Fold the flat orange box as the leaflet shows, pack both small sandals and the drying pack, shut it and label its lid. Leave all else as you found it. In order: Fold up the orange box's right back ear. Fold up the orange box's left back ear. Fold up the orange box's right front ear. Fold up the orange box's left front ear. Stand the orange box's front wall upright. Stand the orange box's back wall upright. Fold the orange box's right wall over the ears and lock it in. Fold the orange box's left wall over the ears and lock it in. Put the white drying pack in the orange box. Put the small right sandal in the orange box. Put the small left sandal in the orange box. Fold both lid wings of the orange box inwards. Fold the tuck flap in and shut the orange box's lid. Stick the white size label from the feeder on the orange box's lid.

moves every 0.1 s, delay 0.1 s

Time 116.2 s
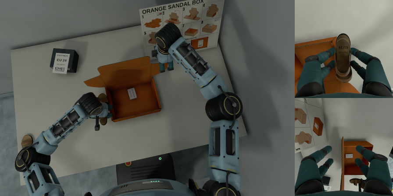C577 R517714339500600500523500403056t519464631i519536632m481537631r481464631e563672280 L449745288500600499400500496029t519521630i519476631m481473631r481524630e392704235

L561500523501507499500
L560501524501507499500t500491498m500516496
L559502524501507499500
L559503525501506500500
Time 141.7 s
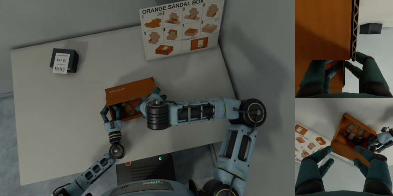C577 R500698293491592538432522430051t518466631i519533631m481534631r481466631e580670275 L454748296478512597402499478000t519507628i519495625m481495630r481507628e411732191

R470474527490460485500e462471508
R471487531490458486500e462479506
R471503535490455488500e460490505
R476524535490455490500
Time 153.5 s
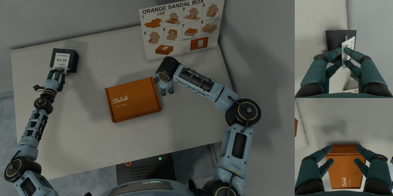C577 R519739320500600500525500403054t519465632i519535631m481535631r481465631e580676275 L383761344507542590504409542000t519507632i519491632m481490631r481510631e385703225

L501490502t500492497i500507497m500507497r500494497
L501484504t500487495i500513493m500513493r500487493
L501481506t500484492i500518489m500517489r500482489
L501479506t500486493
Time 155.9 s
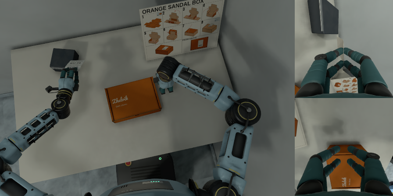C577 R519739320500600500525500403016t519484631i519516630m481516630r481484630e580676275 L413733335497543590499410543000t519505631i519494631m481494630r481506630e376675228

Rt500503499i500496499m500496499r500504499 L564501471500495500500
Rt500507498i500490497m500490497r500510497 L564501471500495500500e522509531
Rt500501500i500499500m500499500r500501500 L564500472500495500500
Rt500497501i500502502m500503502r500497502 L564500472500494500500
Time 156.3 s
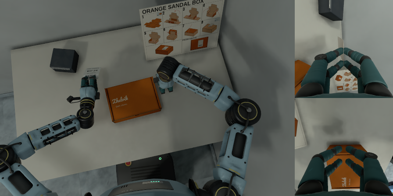C577 R519739320500600500525500403003t519490629i519510629m481509629r481490629e580676275 L436734325491544590496410543000t519505631i519494631m481494630r481506630e381678235

L564501472500494500500
L563501471501494500500
L563501471501495500500
Ri500501500m500501500 L563501471501495500500
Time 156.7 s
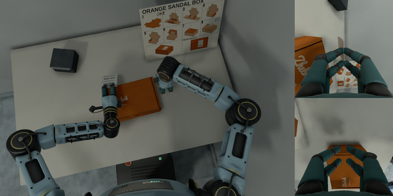C577 R519739320500600500525500403011t519486631i519513631m481514631r481486631e580676275 L458734315485543589493410543000t519505631i519494631m481494630r481506630e394684248

L563501472501495500500
L559501473501495500500
L554500475501495500500e559517513
R490500499499500500500 L540504480500496500500
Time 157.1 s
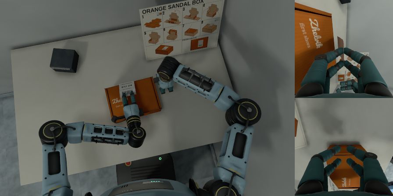C577 R519739320500600500525500403012t519486631i519514631m481514631r481486631e580676275 L480735305479542588490409541000t519505631i519494631m481494630r481506630e415693257

R472501499498500499500 L523511488500498500500i500519489m500515492
R455503498497500499500e458501513 L507517495
R446503498496500499500 L499518498
R445503498496500499500 L498516497498500499500
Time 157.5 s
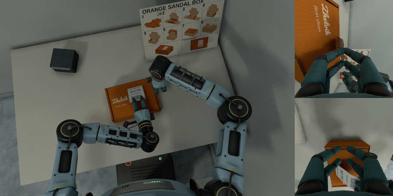C577 R509740320501600497525497403012t519486631i519514631m481514631r481486631e573677277 L488739301476542587489409541000t519505631i519494631m481494630r481506630e427697258

R446503498496500499500 L501515495493500498500
R449506497496499499500 L502514494488501497500
R453513496496499499500 L502513493484501496500
R464520495496499499500 L501512494482500495500
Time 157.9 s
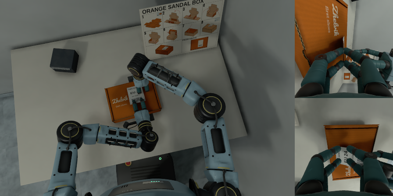C577 R492741320503600491525491404012t519486631i519514631m481514631r481486631e553678280 L488744300477549584488413547000t519505631i519494631m481494630r481506630e427699257

R480527494497500499500 L500512494480500494500
R494527495498500500500 L501509495483500495500
R500523497 L502505496489500497500
R502516498
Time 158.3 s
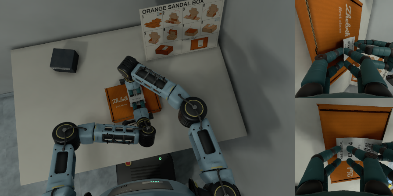C577 R483749318504599486526486404012t519486631i519514631m481514631r481486631e539682277 L489749298481568571482426565000t519505631i519494631m481494630r481506630e424700256

R501512499
R501509498 L500499499
hold
hold
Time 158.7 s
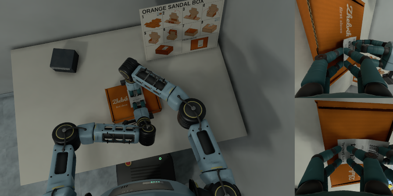C577 R483753318503599487526487404010t519488630i519514631m481514631r481487630e538684276 L489749298481571568482429568000t519505631i519494631m481494630r481506630e424700256

Rt500497502
Rr500497502
R501506497t500496502r500496502
Rt500495503
Rr500495503
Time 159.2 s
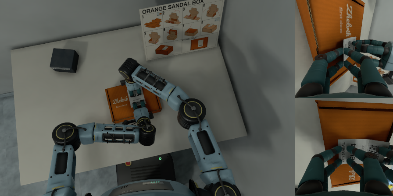C577 R483753319503599488526487404010t519488630i519514631m481514631r481488630e538684276 L489749298481571568482429568000t519505631i519494631m481494630r481506630e424700256

Rt500494503 L499500500
Rr500495503
Rt500493503
Rr500494502
hold
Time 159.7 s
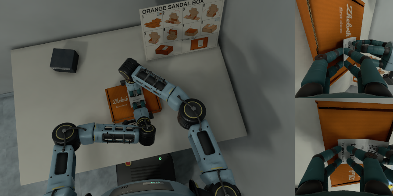C577 R483753318503599488526487404010t519487631i519514631m481514631r481487631e538684276 L489749298481571568482429568000t519505631i519494631m481494630r481506630e424700256

Rt500493502r500494502
Rt500492502 Lt500491496i500514493m500511495r500488494
Rr500494502 Lt500497499i500505498m500504498r500496498
Lt500501500i500499500m500499500r500501500
Rr500493503 Lt500503500i500497500m500497500r500503500
Rt500492503 Lt500505500i500495500m500495500r500505500
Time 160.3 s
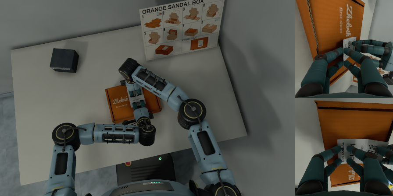C577 R483753318503599488526487404011t519487631i519514631m481514631r481487631e538684276 L489749298481571568482429568000t519506631i519493631m481492631r481507631e424700256

Lt500512500i500489500m500489500r500511500
Rt500491503 Lt500510500i500488500m500491500r500509500
Rr500493503 Lt500506500i500489500m500495501
Li500492499
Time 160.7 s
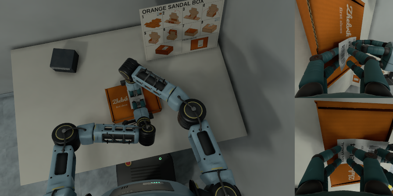C577 R483753318503599488526487404011t519487631i519514631m481514631r481486631e538684276 L489749298481571568482429568017t519516631i519483631m481484631r481516631e424700256

hold
Rr500492503 Li500497500r500500501
Rt500490503 L500498496
L501497494i500499501
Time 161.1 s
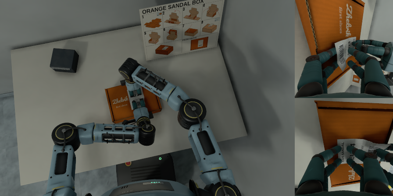C577 R483753318503599488526487404011t519487631i519514631m481514631r481487631e538684276 L489749298481570568482429568022t519517631i519478631m481483632r481517631e423700256

L502496490i500500501
Rr500491503 L503494486i500501500
Rt499489503 L505490482i500503500
L506486480i500504500
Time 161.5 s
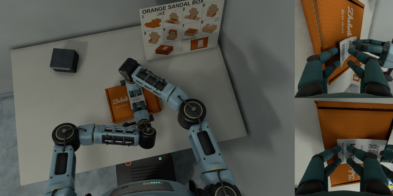C577 R483753318503599488526487404012t519486631i519514631m481514631r481486631e538684276 L489747294482570569482429568022t519517631i519479631m481483632r481517631e424700256

L508477473
L508470469
L506475476
L503487488
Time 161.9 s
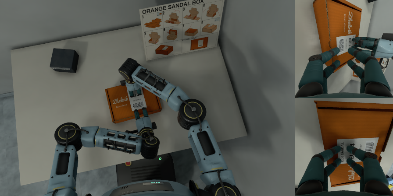C577 R483753318503599488526487404012t519486631i519514631m481514631r481486631e538684276 L492740286482571568482429568018t519517631i519482631m481483632r481517631e426700256

Rt500490502
Rr500492502
hold
hold
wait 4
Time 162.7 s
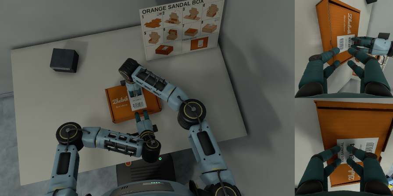C577 R483753318503599488526487404013t519485631i519514631m481514631r481486631e538684276 L493737283481571568482429568018t519517631i519483631m481483632r481517631e428700257

R503508492504500501500t500476501i500513500m500513500r500477501e517500505 L492494494496500499500
R505508485508500502500t500461499i500525500m500525500r500461499 L483488488492500498500e481492501
R506508479510500503500t500445494i500534500m500534500r500446494 L476486486489500497500e473484502
R506508480510500503500t500452492r500446491 L473488488488500497500e469479502
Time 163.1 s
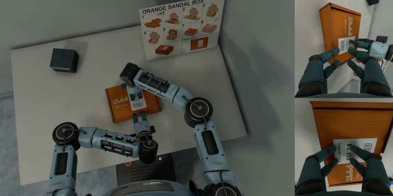C577 R484753315502600495526495404045t519467631i519528632m481529632r481470631e544683278 L489735280483575564481433572018t519517631i519483631m481483632r481517631e425699257

R505508484507500502500t500466491r500460491 L470493492488500497500e464478499
R504504487505500501500t500505502r500481494 L467496495488500497500e461477495
R503504489503500501500t500519506i500506499m500506499r500511504 L466498495488500497500e458478490
Rt500520507i500505500m500507500r500520507 L465498495488499497500e458481485
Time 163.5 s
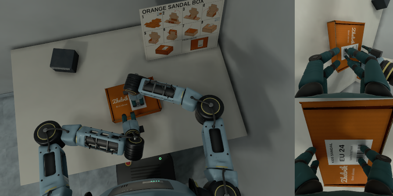C577 R485754311499600503526503403102t519429625i519547631m481546631r481428624e554683279 L480733278486583554479444580018t519517631i519483631m481483632r481517631e413692257

Rt500512503i500504500m500508500r500520506 L465499496488499497500
R502500498m500508500 L465499498488499497500
R505481499m500508500r500506501 L465500498488500497500
R511460499 L466500498488500497500
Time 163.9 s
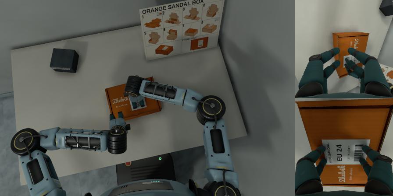C577 R486754309499600504526504403086t519449631i519551631m481551631r481448631e555683279 L466732276490591540476459588018t519517631i519483631m481483632r481517631e398686250

R528453500i500499500m500500499 L466499497488500497500
R546462500m500497500 L467499497488500498500
R560473501i500498500m500496500 L468499497489500498500
R564478502 L469500498489500498500
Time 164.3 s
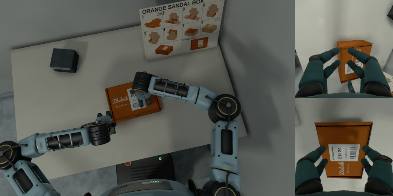C577 R493741310498600505526505404086t519450631i519551631m481553631r481449631e566677279 L455732275493596528475472593018t519517631i519483631m481483632r481517631e386683240

R561481501 L472500498490499498500
R553484500e540490484 L476500498492500498500
R535489500e525491489 L485500498495500499500
L493500499
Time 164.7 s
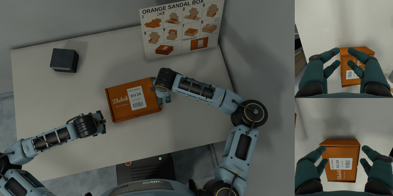C577 R515734310498600505526506404084t519450631i519550631m481551631r481449631e584674273 L445733274496599515475484595018t519517631i519483631m481483632r481517631e379680231

hold
R501499500500500499500
R501500499
hold
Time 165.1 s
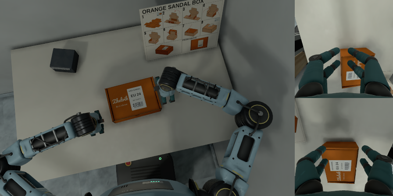C577 R519733311499600505526505404084t519450631i519550631m481550631r481449631e587672272 L443733274497599513475486596018t519517631i519483631m481483632r481517631e378680230

hold
R501500499 L501500498
R502500499 L501500498
hold
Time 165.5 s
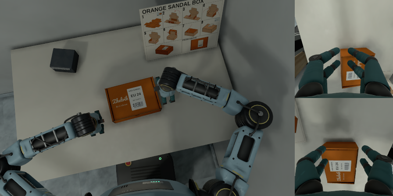C577 R519733311499600505526505404084t519450631i519550631m481550631r481449631e587672272 L443733274496599513475486596018t519517631i519483631m481483632r481517631e378680230

hold
hold
Lt500506500i500495500m500494500r500505500
L500499499t500517500i500483500m500483500r500517500
Lt500528500i500472500m500471500r500528500
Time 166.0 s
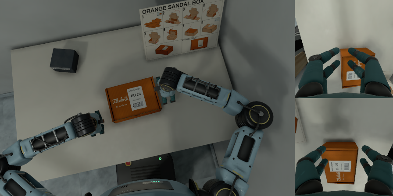C577 R519733311499600505526505404084t519450631i519550631m481550631r481449631e587672272 L443733274496599513475486596023t519520631i519481631m481481632r481519632e378680230

Lt500527499i500472499m500472499r500528499
Lt500518499i500480499m500480499r500520499
hold
Lt500503500
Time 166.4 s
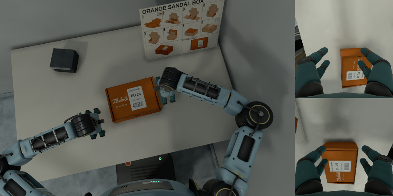C577 R519733311499600505526505404084t519450631i519550631m481550631r481449631e587672272 L443733274496599513475486596077t519547631i519454631m481454632r481545631e378680230

hold
hold
hold
hold
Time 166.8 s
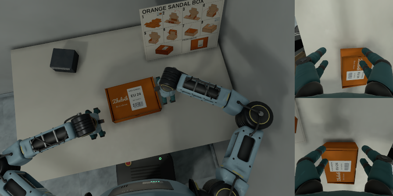C577 R519733311499600505526505404084t519450631i519550631m481550631r481449631e587672272 L443733274496599513475486596084t519550631i519450631m481450631r481549631e378680230

hold
hold
hold
hold
